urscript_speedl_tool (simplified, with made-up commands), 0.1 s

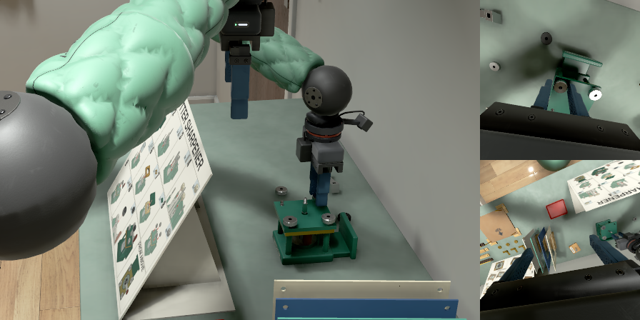R 4 402 960, 0 100 0, -7 0 100, 110. L 163 746 1292, 0 100 0, 19 0 -98, 31. Camera 845, 1 46 89, 100 -2 0

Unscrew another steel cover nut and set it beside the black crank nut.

right: speedl(in_tool([0.000, 0.001, 0.000, 0.00, 0.00, 0.00]), a=5)
right: rq_move(0)
left: speedl(in_tool([0.000, -0.004, 0.005, 0.00, 0.00, 0.65]), a=5)
left: rq_move(213)
